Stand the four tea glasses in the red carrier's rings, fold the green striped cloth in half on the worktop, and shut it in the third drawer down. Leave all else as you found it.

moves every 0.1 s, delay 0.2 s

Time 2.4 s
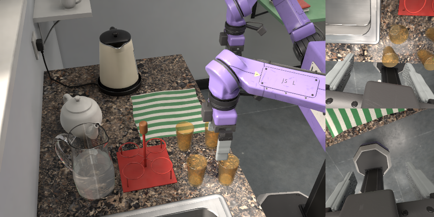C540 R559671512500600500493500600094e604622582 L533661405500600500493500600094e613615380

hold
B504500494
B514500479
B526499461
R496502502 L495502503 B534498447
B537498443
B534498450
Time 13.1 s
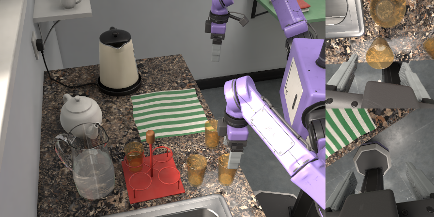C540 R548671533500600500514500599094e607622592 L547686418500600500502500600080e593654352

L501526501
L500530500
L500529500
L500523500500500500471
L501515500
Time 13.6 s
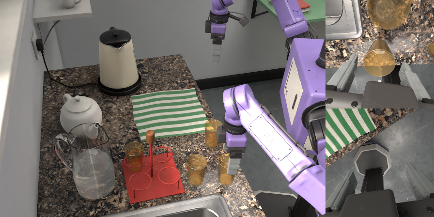C540 R548671533500600500514500599094e607622592 L547694418500600500502500600080e593657351

L500508500
hold
L500503500
L500494500
L500482500500500500490e498495501
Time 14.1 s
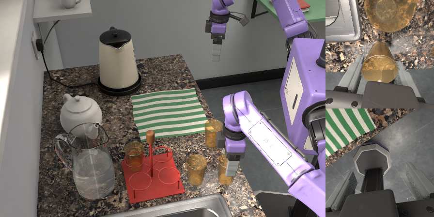C540 R548671533500600500514500599094e607622592 L547698418500600500501500600059e593659351

L500461500e495486504
L500443500e493478506
L493435498
L482437494500498500500
L464453487500496500500
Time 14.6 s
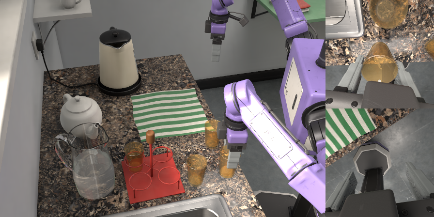C540 R548671532500600500514500599094e607622592 L547686418500600500501500600059e592656351

L448471481500493500500
L437487476500492500500
L432496474500491500500
L430499473500491501500
L430500473499491501500
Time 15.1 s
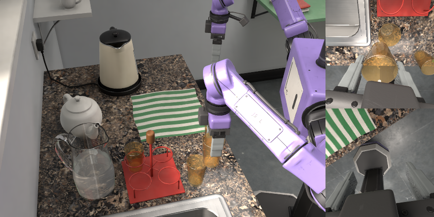C540 R548671533500600500514500599094e607622592 L530671412501600500495500600059e587645357

L430500474499491502500
L430502475499491502500e465492527
L430508482500490502500e460497531
L432516491500489501500e458501535
L443525506500489501500
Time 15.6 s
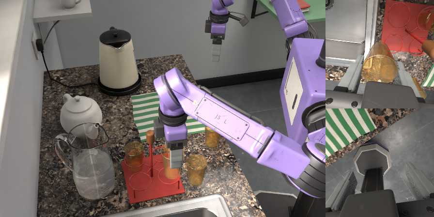C540 R548671533500600500514500599094e607622592 L502671403501600500482500598059e576639365

L457532519499490501500
L473530525499492502500
L486524523
L494515515500497501500
hold
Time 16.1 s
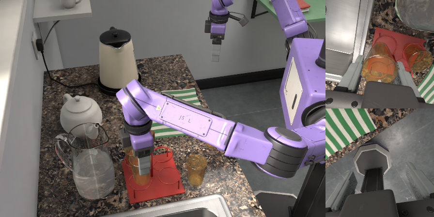C540 R548671533500600500514500599094e607622592 L483681407501600500469500595059e562639378

hold
hold
hold
hold
L500507500
L500516500
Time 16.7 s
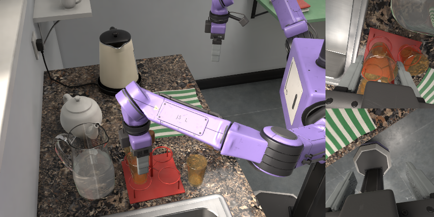C540 R548671533500600500514500599094e607622592 L483684409500600500468500595059e560640379

L500525500
L500530500500500501500e499514492
L500527500
L500522500
L500516500
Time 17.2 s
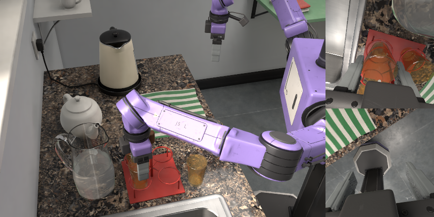C540 R548671533500600500514500599094e607622592 L482691409500600500468500595059e560642378

L501512500500500500515
L501508500
hold
L500502500
L500499500
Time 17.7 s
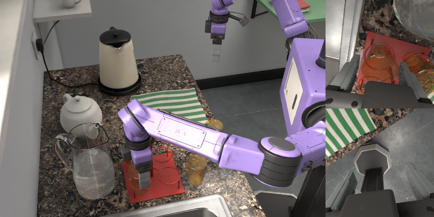C540 R548671533500600500514500599094e607622592 L483697409500600500468500595074e560645376

L500489500
L500475500
L500456500
L500440500e500479513
L500429500e500475518
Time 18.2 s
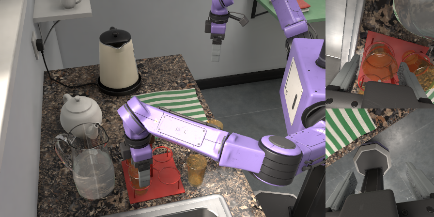C540 R548671532500600500514500599094e607622592 L483694409500600500468500595074e560644377

L502426503e499473523
L507430511e502472523
L515440523499501501500
L525459539499501503500
L534480550498502504500
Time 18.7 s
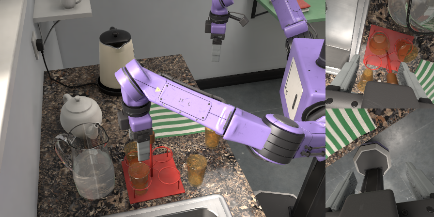C540 R548671532500600500514500599094e607622592 L483667411500600500468500595074e560635384

L543499555498502504500e518489489
L548513553499502504500
L552523547499502504500
L555529542500503504500
L558534538499503504500e515504480
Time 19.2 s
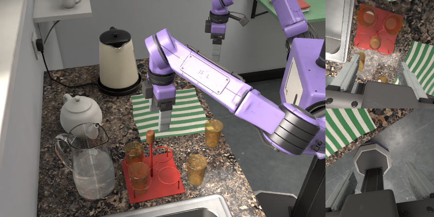C540 R548671533500600500514500599094e607622592 L498662430494600498470500595074e566628383

L559536536499503504500e512505483
L559536535499502504500e509504488
L557536535500502504506e506501493
L555535534500502503500e503498499
L551532531500502503500e501496503
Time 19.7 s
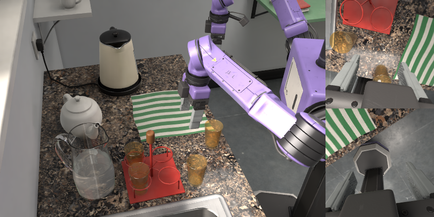C540 R548671533500600500514500599094e607622592 L520674444487599496473500596074e572628376

L542526525500502502500
L531520518500502502500
L519512511
hold
hold
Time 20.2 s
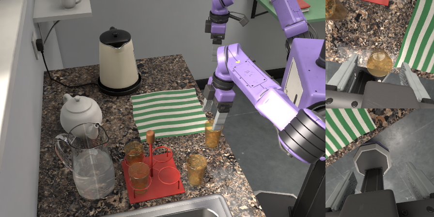C540 R548671533500600500514500599094e607622592 L537685455483598496475500597080e573627377

hold
hold
L500508500
L500516501
L500525501500500499500
L500530501e489510501
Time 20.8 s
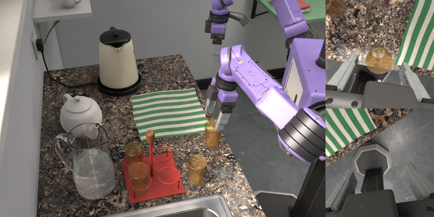C540 R548671533500600500514500599094e607622592 L539686456482598496476500597080e572626378

L500528500e489511500
L500524500e491510500
L500515500
L500508500500500500500
hold
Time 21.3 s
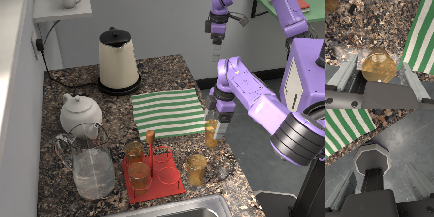C540 R548671533500600500514500599094e607622592 L539697456483599496476500597080e569630378

L501500500500500500471
L500500500
hold
L500501500
hold
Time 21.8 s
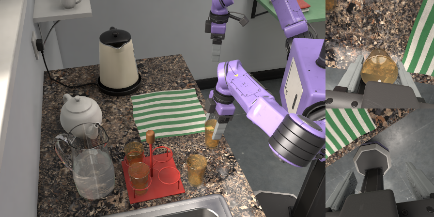C540 R548671533500600500514500599094e607622592 L539699456483599496476500597059e568630378

hold
L500499500
L499490500
L496479498
L482470491
L466467482e505502493
L451470475e501508492
L442475470e497510494
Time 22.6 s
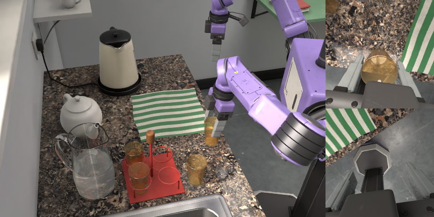C540 R548671533500600500514500599094e607622592 L537694455483599496476500597059e570629378

L437482467e494511497
L436487466e491511500
L438492468e489511503
L443496470e488510505
L453499476
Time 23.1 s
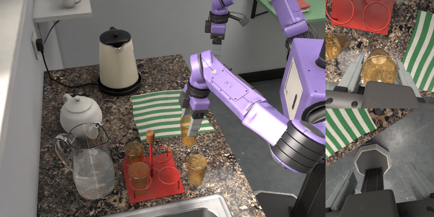C540 R548671532500600500514500599094e607622592 L516684444484599496476500597059e569633375

L465500482
L479499489
L490499495
hold
hold
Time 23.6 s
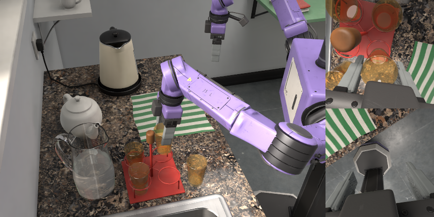C540 R548671532500600500514500599094e607622592 L498684435484599496476500597059e565635377

hold
L500508500
L501517500
L501526500
L500530500e496513495
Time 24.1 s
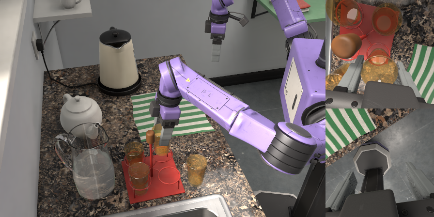C540 R548671533500600500514500599094e607622592 L497684435483599496476500597059e565636377

L500528500
L500522500
L501517500
L501513500500500500515
hold
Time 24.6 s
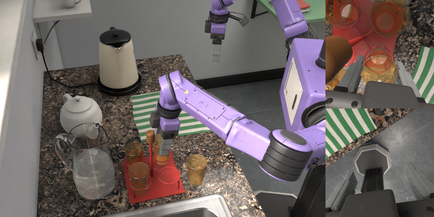C540 R548671532500600500514500599094e607622592 L497695435484599496476500597059e563640376

hold
hold
L500499500
L500490500
L501481500
L505472501500503501500
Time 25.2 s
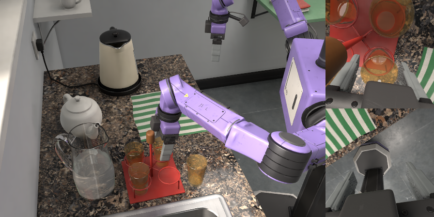C540 R548671533500600500514500599094e607622592 L497698435484599496476500597074e563641376

L510470502500506500500
L519475502500512500500e510497491
L525484502500517500500
L530492499500521500500
L530496495500523500500
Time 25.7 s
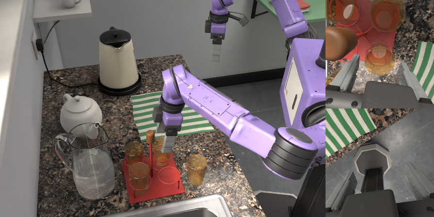C540 R548671533500600500514500599094e607622592 L500688435483598497481500598074e566637375

L529498488500524500500
L527499482499524500500
L525500477499524500500
L523501473500524499506
L522501472500524499500
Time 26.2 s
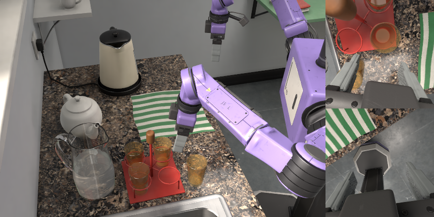C540 R548671533500600500514500599094e607622592 L511686433482598502512500599074e573642366

L522500472500524499500
L520500475499521499500
L517500479499518499500
L511500486
L505500492500506500500
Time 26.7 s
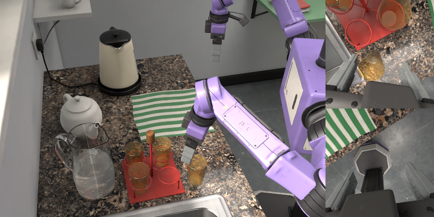C540 R548671532500600500514500599094e607622592 L520686422484598508543500590080e583651356

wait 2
L500500500
hold
L500501500
L500507500
L501515500
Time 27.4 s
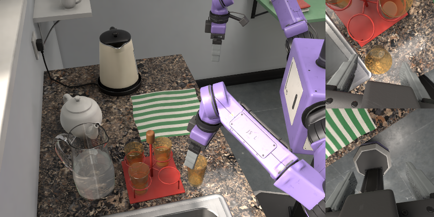C540 R548671533500600500514500599094e607622592 L522686418485598509552500586080e586654354

L501524500
L501529500
L501528500
L501523500500500499500
L500514500
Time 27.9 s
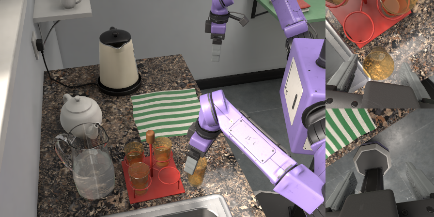C540 R548671532500600500514500599094e607622592 L522694418485598509551500586080e587656353

L500508500
hold
L500501500500500500471
hold
L500500500
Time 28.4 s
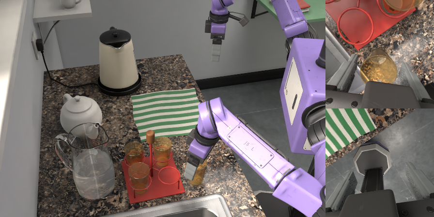C540 R548671533500600500514500599094e607622592 L523699418486599509552500586080e587658353

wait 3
L500499500500500500490
L500491500
L500480500
L500462500e496491503
L497450499
L483452497
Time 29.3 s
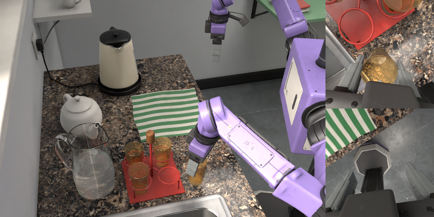C540 R548671532500600500514500599094e607622592 L522697418486599509552500586058e587657353

L466464494
L454483492
L451499492
L458507493
L469508494
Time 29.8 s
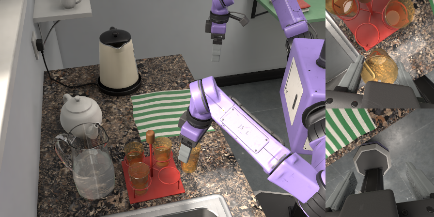C540 R548671533500600500514500599094e607622592 L515681417486599509552499586058e581650357

L482505497
L491503498
hold
hold
L500500500
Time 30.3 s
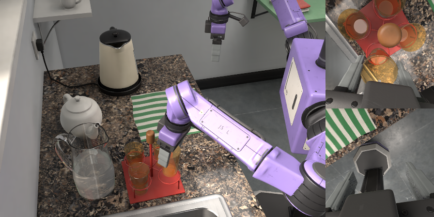C540 R548671532500600500514500599094e607622592 L503683415486599509552500586058e576648361

hold
R499501500500499500460 L501501500
R495504499500494500460 L501508500
R489507498500487500460 L501516500500500501500
R483511497500480500485 L500525500
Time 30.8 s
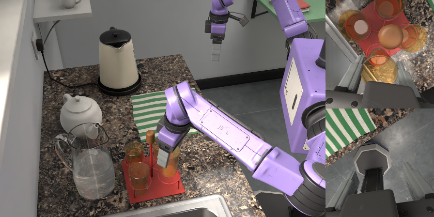C540 R548671532500600500513500599070e607622592 L502684415486599509552500586058e576648361

R479513497500476500500 L500530500e501514495
R477514496500474500500 L500528500
R477515496500474500500 L501522500
R477515496500474500500e476515497 L501516500
R477515496500474501500 L501512500500500500516
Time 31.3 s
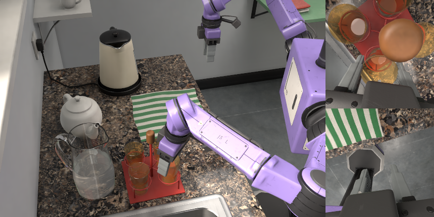C540 R541676531500600500485500599040e601624591 L502694415485598509551500586058e576652360

R477515496500473501500 L500508500
R477515497500473501500 L500502500
R477515496500474500500 L500490500
R477515496500474500500 L500476500
R477515496500474500500e479518494 L501458501
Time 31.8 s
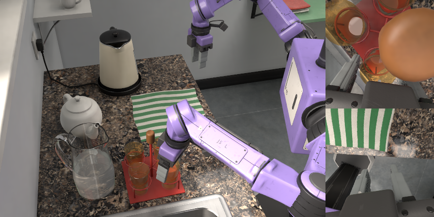C540 R532681530500600500454500589040e592630589 L503697415485598509552500586074e577654359

R477515496499473501500 L503448505500501500500
R477515496499473501500 L511453519499507500500
R477515496500473501500 L519468535497514499500
R477515496500474500500 L527484550496520497500e486483516
R477515497500474500500 L530496558495524497466e482485519
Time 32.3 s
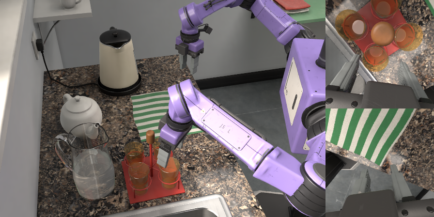C540 R522688528500600500423500564040e584636587 L504682418485598509554500584074e576648361

R477515497500474500500 L527505561496525496500e477487524
R477515497500474501500 L522513562496526496500e474488528
R477515496500474501500 L513522561496526496500e469492533
R476515496500473501500 L505529560496526497500e465497538
R477516496500473500500 L497536558496526497500e462503543
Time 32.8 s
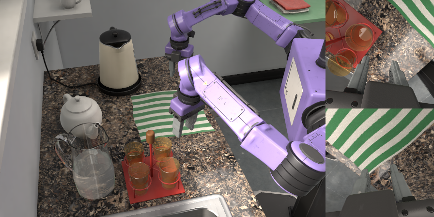C540 R513694527500600500405500532040e576643583 L514681440492599506578502562040e569642369

R477516496500473500500 L491541557496526497500e462509545
R479517496500474500500 L489544554496525497500e463514547
R482518496500475501500 L488545548497523497500e468518544
R485523497500480501500 L491543537498517498500e475521534
R488528498500487501500 L494541525499511499500
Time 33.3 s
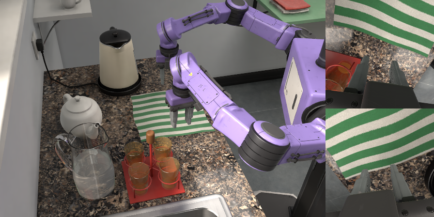C540 R505699526501600500400501500040e570650578 L513694460498600502594502534040e555643386

R491530498 L496536514
R495528499e496517499 L498530506
R498519499 L499520502
hold
L500504500
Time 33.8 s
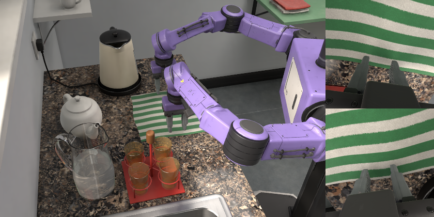C540 R500711525500600500402500481040e567657575 L511710471500600500598500519040e548650396

hold
hold
hold
R499501500 L500501500
R497503500 L500502500
R496504499 L500503500
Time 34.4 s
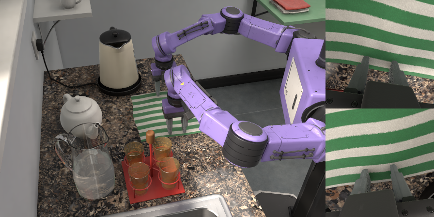C540 R500712525500600500402500481040e567659575 L511712471500600500598500519040e547651395

R497505499 L500504500
R498505499 L500505500
R500504500 L500505500
R500504500500500500490 L500504500500500500460
R500504500500500500490 L500504501
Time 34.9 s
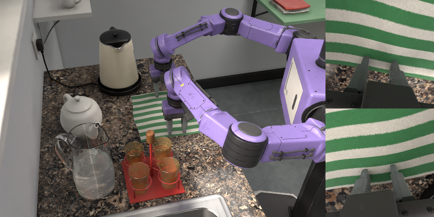C540 R499713524500600500402500481040e566660575 L511714471500600500598500519040e547651395

R500504499500500499490
R500504499500500499490
R499504500500500499490
R499504500499500500490
R499504500499500500490
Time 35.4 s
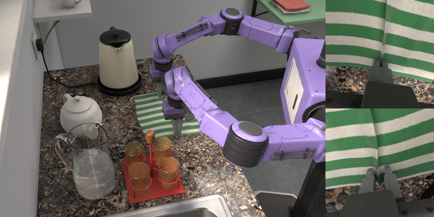C540 R499713524500600501402500481020e566660574 L511714471499600500598501519002e547651396

R500504500499500500495
R499504500500500499495
hold
hold
hold
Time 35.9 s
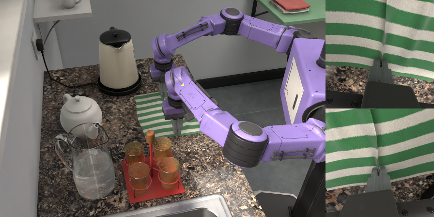C540 R499713524500600500402500481003e566660575 L511714471499600500598501519002e547651396

hold
hold
hold
R499504501
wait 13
R496493500499500502500 L496494500500500501500
R493482499499499503500 L493482499500500503500
R490467498499499505500 L490468498499499505500
R489456497499499507500e502483497 L490456497499499507500e506479501
R489450497498499508500e502482496 L489450497498499507500e506478502
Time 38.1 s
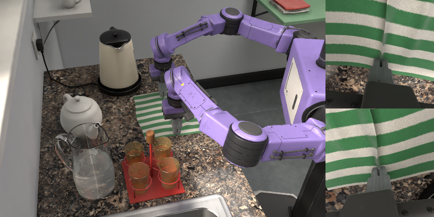C540 R498712524499600500402499481003e566659574 L510712471499600500598501519002e547651396

R488449497498499508500e502482495 L488449497498499507500e507478504
R486449497498499508500e502481493 L487449497498499507500e507477505
R487449497498498508500e502481492 L487449498498499508500e508477505
R490450497498498508500e503481494 L490449498498498508500e509477505
R496454498498498508500e505483499 L495454498498498508500
